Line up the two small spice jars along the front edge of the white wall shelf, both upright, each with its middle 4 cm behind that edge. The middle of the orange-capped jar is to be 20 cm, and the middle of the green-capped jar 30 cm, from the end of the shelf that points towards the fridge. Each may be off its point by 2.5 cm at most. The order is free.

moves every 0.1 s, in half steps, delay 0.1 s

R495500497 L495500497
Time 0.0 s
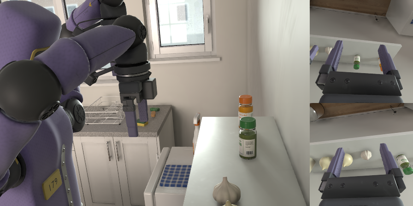C518 R485560396500600500523500597068e453524351 L474541446500600500523500597068e436518479

L511504501499498496500e516506506
L532512510498494492500e529514513
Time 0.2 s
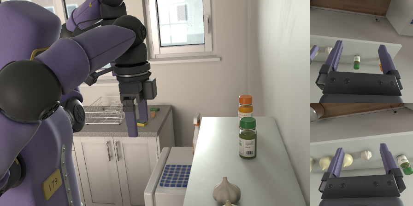C518 R485560396500600500522500597068e453524351 L475541446501600500522500598068e437518480

R498498499 L557522517499488488500e533516514
L577528524497484482500e534514509
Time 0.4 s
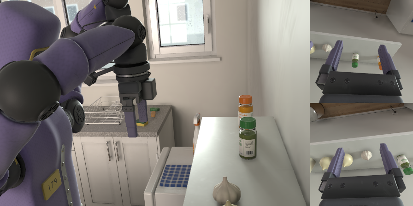C518 R485560396500600500522500597068e453524352 L481543448505600499518500598068e440520481

L589532529497484480500
L592532530498484480500
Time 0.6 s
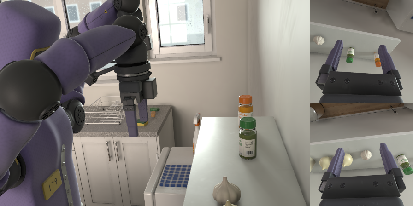C518 R486560396500600500522500597068e453524352 L492547452512599498512501599068e443522483

L591532529500482477500
L591534529500482477500
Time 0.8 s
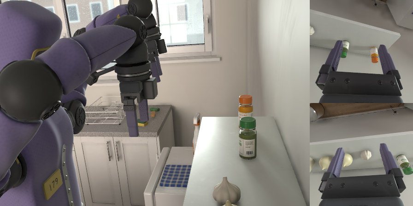C518 R486560396500600500522500597068e453524351 L502551455520598499505500600068e447523483

L591532529500482477500
L592532530502482477500
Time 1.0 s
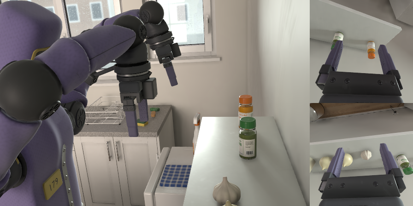C518 R485560396500600500522500597068e453524351 L513555458527596500499500600068e451525483

L592532532502482477500
L592532532502484479500
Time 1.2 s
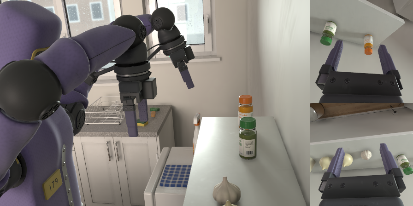C518 R485560396500600500522500597068e453524351 L523559462534594503492500600068e455526481

L592532532504484478500
R495500497 L594530530504482476500
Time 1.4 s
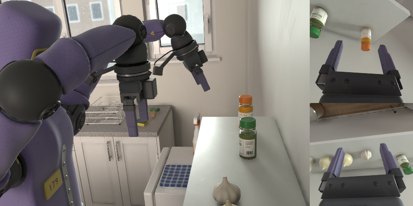C518 R485560396500600500522500597068e453524351 L534562466541591506486500599068e460528479

L589528529504482478500e559530475
L585526530504484478500e560536471
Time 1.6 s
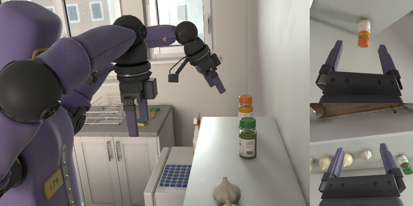C518 R485560396500600500522500597068e453524351 L544566469547588510479500598068e466531477

L572522526505486482500e553532466
L551514519504490486500
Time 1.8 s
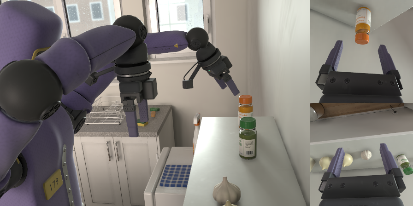C518 R486560396500600500522500597068e452524351 L553569473552584514474500596068e472534474

L527506509503494489500
L507500502
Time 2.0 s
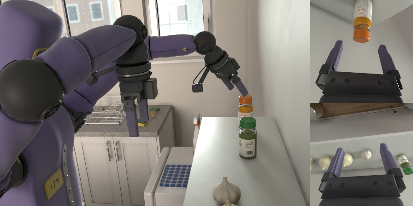C518 R486560396500600500522500597068e452524351 L557570474554582516471500596068e474535472

hold
L493498496
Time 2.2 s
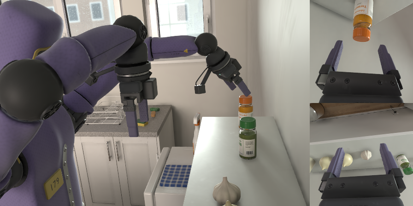C518 R485560396500600500522500597068e452524351 L558570474555582517471500596068e474535472

L495500495500500500500
L501498502503500495500
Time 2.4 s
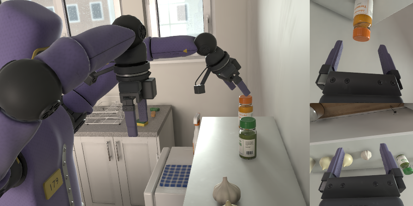C518 R485560396500600500522500597068e452524351 L557570474555582517471500596068e475536472

L509496510504500486500
L508496508504500484500
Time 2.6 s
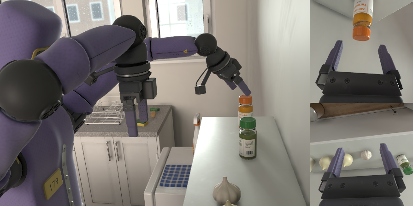C518 R485560396500600500523500597068e453524351 L559570476559579518471500596068e474536472

hold
hold
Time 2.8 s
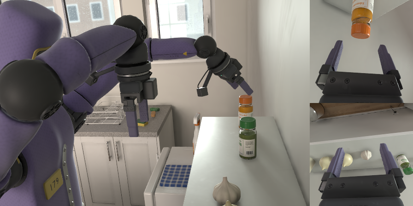C518 R486560396500600500522500597068e453524351 L560569476562577518471500596068e474536473

hold
hold
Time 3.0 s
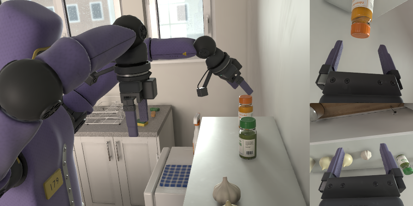C518 R485560396500600500522500597068e452524351 L560569476562577519471500596068e474536473

L493500498
L495504497501500502500
L497520497496500509500
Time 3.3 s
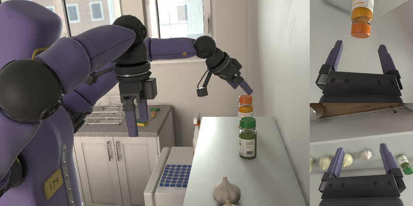C518 R485560396500600500522500597068e453524351 L560570476561577519471500596068e474536473

L501536496494500516481
L508538498497500511500
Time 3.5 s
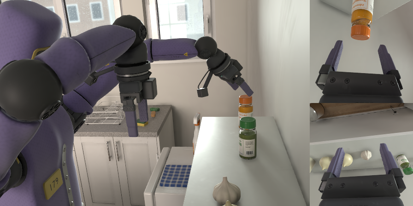C518 R485560396500600500522500597068e453524351 L561572476558580517471500596068e477539471

L508528498
L499514498
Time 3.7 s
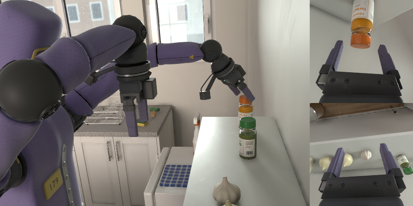C518 R486560396500600500522500597068e453524351 L563577476555582517471500596054e479541469

hold
hold
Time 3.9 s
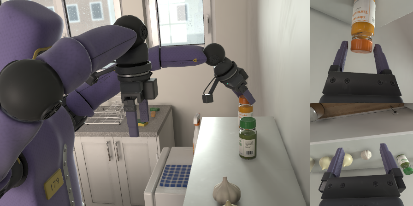C518 R486560396500600500522500597068e452524351 L563578476555582517471500596049e479541469

L491498498500500500460
L493498498500500500460
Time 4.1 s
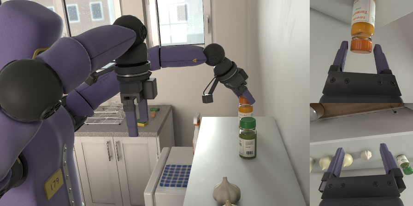C518 R485560396500600500522500597068e452524351 L563578476555582516471500596042e479541469

L493498496500500500461
hold
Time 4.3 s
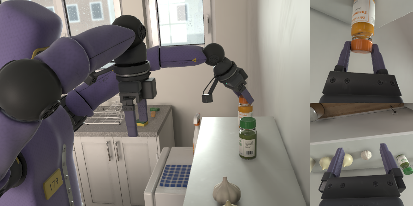C518 R485560396500600500522500597068e453524351 L563578476555582516471500596038e480541469

L493492496
L493470496
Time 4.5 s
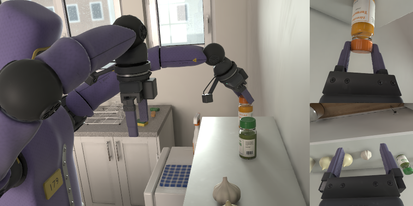C518 R486560396500600500522500597068e453524351 L563578476555582516471500596038e480541469

L491452496
L489466497
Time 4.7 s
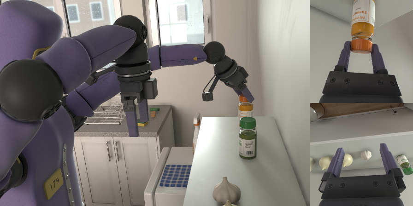C518 R486560396500600500522500597068e452524351 L563575476555582516471500596038e480541468

L489488497
hold
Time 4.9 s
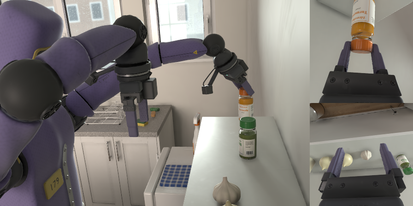C518 R485560396500600500522500597068e452524351 L563571476555582516471500596038e480540467

hold
hold
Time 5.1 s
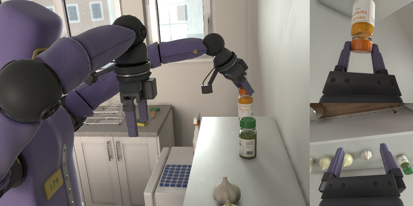C518 R485560396500600500523500597068e452524351 L563571476555582516471500596038e480540467

hold
hold
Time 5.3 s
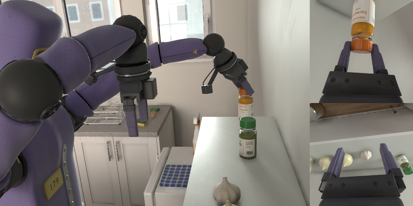C518 R486560396500600500522500597068e452524351 L563571476555582516471500596038e480540467

L488496493
L473496485
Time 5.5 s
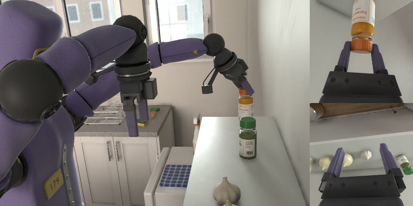C518 R485560396500600500522500597068e452524351 L563571476555582516471500596038e480540467

L453498474
L432500463e457474541
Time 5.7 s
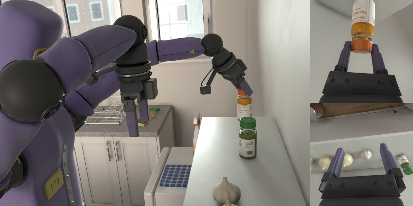C518 R486560396500600500523500597068e452524351 L559571473555582517471500596038e475536471

L421500456e455478540
L418498450e458478528
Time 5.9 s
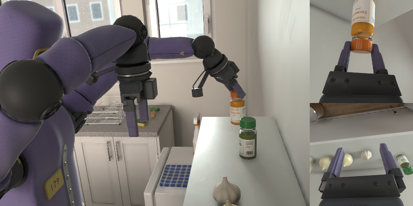C518 R485560396500600500522500597068e452524351 L551571469555582517471500596038e469533476

L419498450e464478518
L422500451e468482513
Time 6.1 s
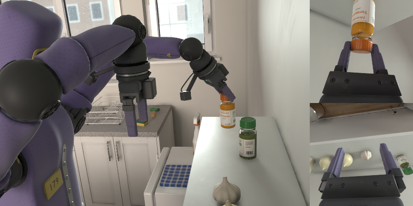C518 R485560396500600500522500597068e452524351 L543571464556582516471500596038e464530479

L427506454
L447520467
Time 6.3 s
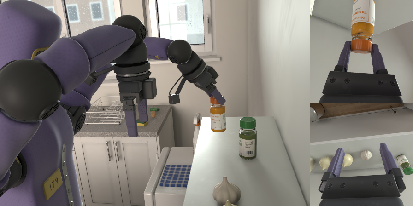C518 R485560396500600500523500597068e453524351 L537571460555582516471500596038e462529480

L468532482
L485530492
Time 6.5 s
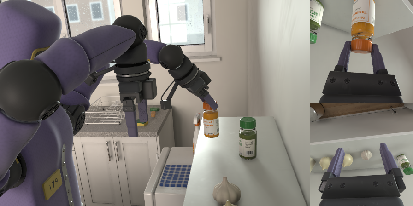C518 R485560396500600500523500597068e453524351 L532574457555582517471500596038e459528481

L493520498500500500530
L496512499
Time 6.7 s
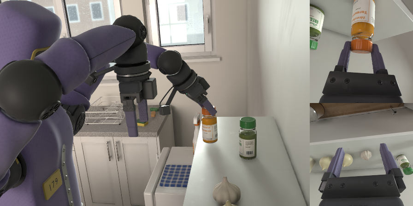C518 R486560396500600500522500597068e453524351 L532578457555582516471500596038e460529481

L495506497
hold
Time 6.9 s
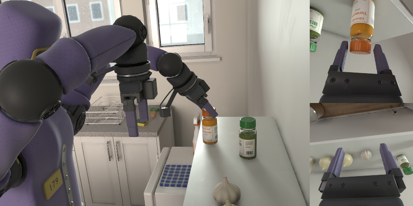C518 R485560396500600500522500597068e453524351 L531579457555582516471500596064e460529481

hold
hold
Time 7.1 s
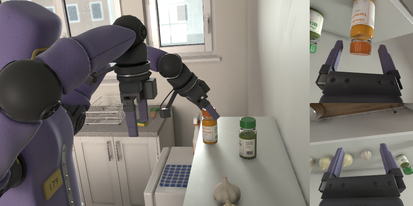C518 R485560396500600500522500597068e453524351 L531579457555582516471500596068e460529481

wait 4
L493498496
L491496496
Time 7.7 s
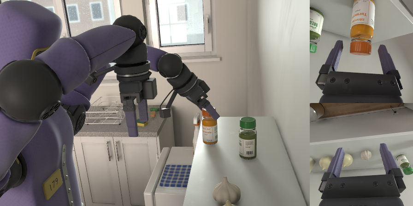C518 R485560396500600500522500597068e453524351 L531579457555582516471500596068e460529481

hold
hold
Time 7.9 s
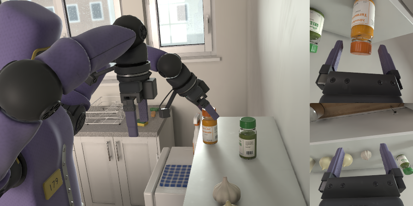C518 R485560396500600500522500597068e453524351 L531578456555582516471500596068e460529482

hold
L486486496
